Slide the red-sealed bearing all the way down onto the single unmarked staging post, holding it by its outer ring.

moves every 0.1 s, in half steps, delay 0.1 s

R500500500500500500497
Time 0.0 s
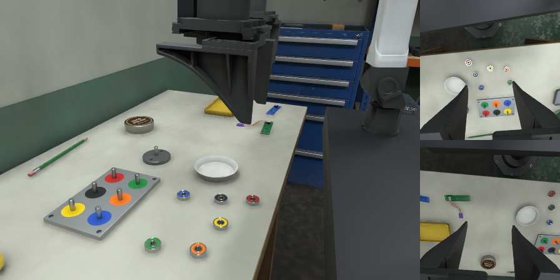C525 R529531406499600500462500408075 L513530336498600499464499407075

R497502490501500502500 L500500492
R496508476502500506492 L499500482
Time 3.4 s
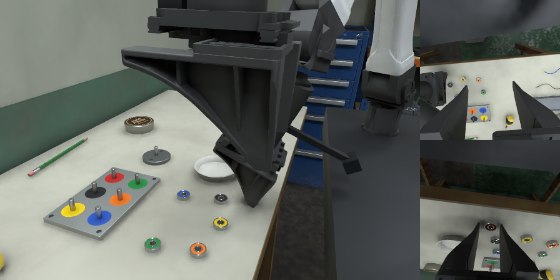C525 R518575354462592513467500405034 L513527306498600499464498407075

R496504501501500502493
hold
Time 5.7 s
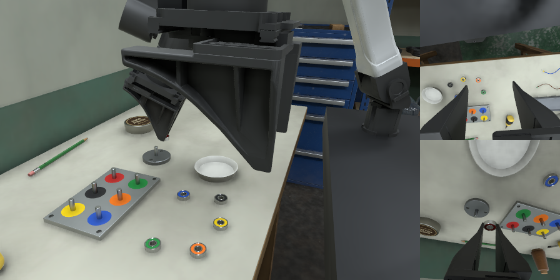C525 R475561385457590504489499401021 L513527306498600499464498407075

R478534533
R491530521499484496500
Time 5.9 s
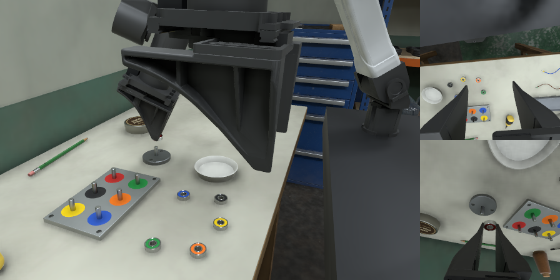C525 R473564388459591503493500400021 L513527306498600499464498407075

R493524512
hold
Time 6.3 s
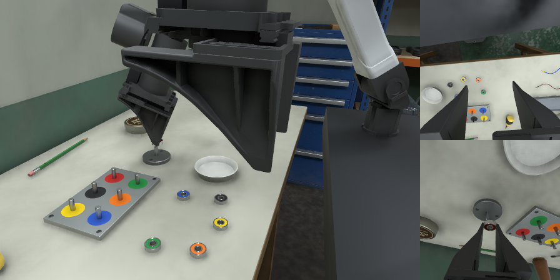C525 R473566389460592501497499400021 L513527306498600499464498407075

R496502499
hold
R496504501
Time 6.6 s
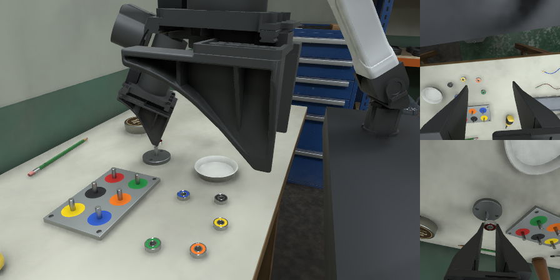C525 R473566389460592501497499400021 L513527306498600499464498407075

R497506505
R496510507
R496512507
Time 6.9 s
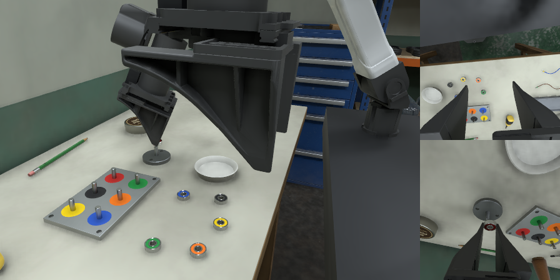C525 R473566390460592500497499400021 L513527306498600499464498407075

R495512505
R495510504
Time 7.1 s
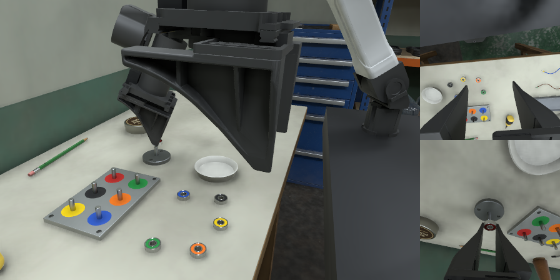C525 R473567390460592501497499400021 L513527306498600499464498407075

R497510503
R496512501
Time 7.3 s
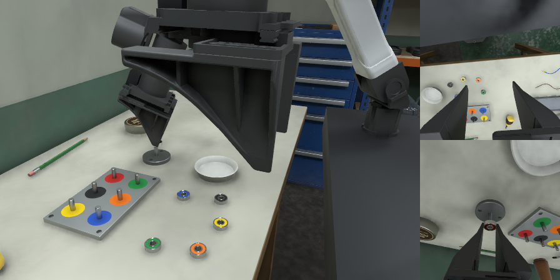C525 R473568391460592500497499400021 L513527306498600499464498407075

R494510500
R491510498
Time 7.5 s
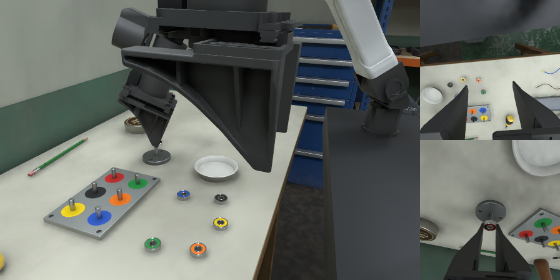C525 R473568391460592500497499400021 L513527306498600499464498407075

R492512500
R494516500
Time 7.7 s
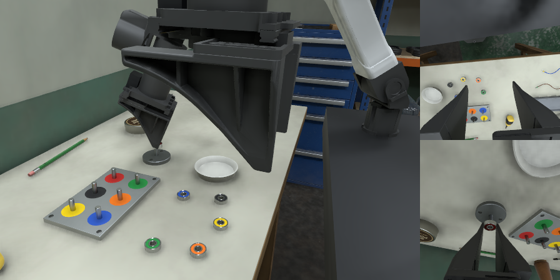C525 R472569391460592500497499400021 L513527306498600499464498407075

hold
hold
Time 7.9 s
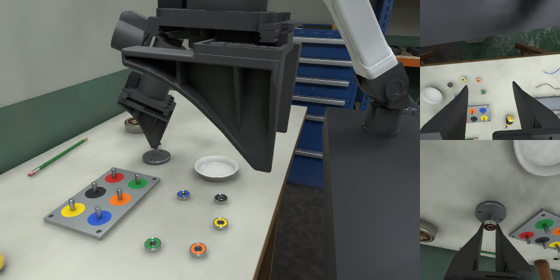C525 R472570391460592500497499400021 L513527306498600499464498407075

hold
hold
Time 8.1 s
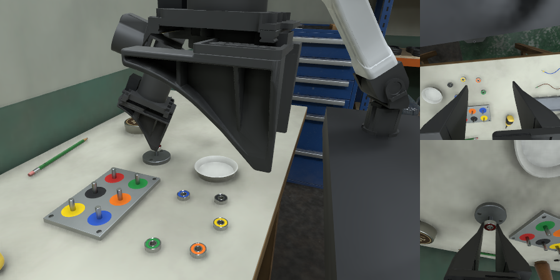C525 R472570391460592500497499400021 L513527306498600499464498407075

R498510501
R498516501
R498522501
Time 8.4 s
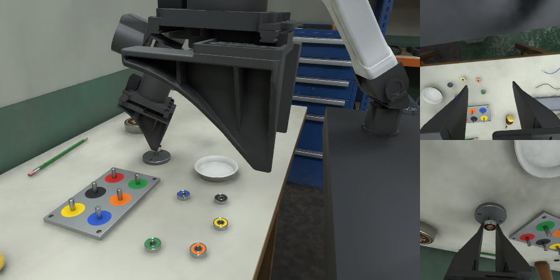C525 R472570391460592500497499400021 L513527306498600499464498407075

R496522501
R496520501
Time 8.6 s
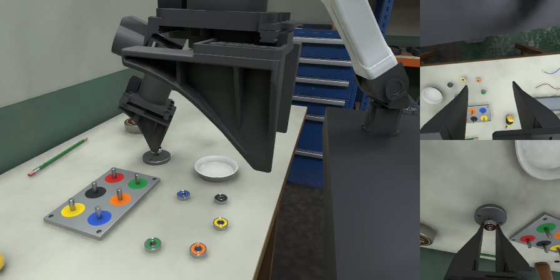C525 R472572391460592500497499400021 L513527306498600499464498407075

R496516501
hold
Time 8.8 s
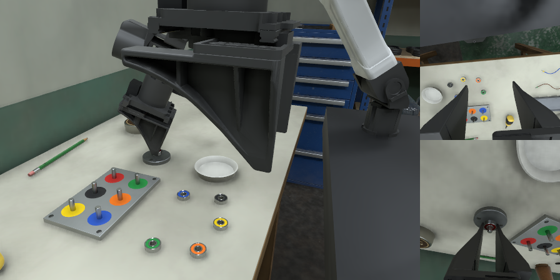C525 R472573391460592500497499400021 L513527306498600499464498407075

hold
R496506501
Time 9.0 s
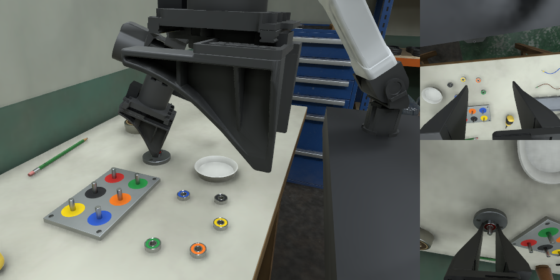C525 R472574391460592500498499400021 L513527306498600499464498407075

hold
R496506501501498502517
hold
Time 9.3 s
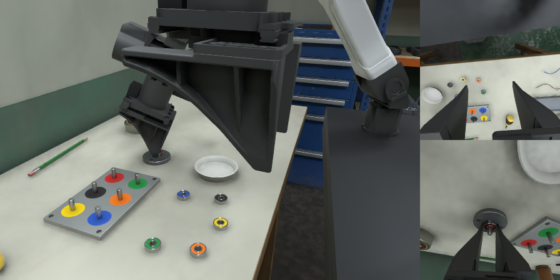C525 R472574391460592500498499400022 L513527306498600499464498407075

R497504505502498501513
R496502509
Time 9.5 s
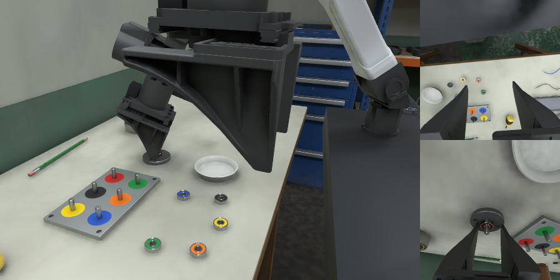C525 R472573389460591497499496400044 L513527306498600499464498407075

R498500515
R498496515
R498486515
R502470514
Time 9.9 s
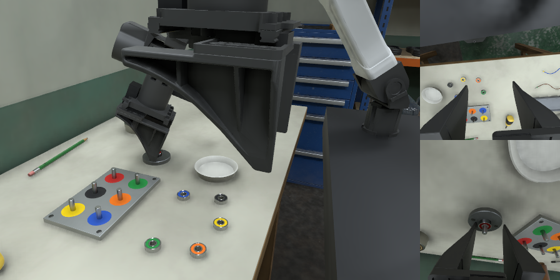C525 R472573389460591497499496400044 L513527306498600499464498407075

R508450514
R522426511
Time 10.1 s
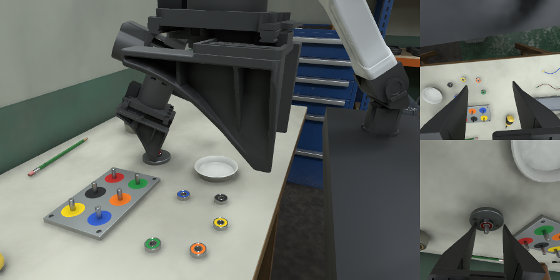C525 R472572390459591498498497400045 L513527306498600499464498407075

R538414510
R554414508
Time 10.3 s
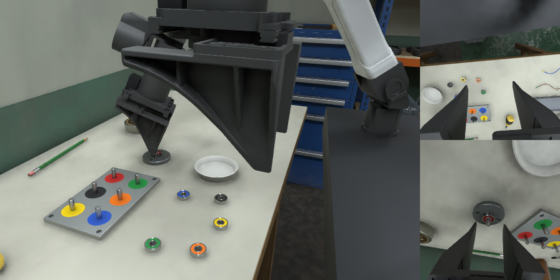C525 R472566390458591498498497400045 L513527306498600499464498407075

R564424507
R566442507
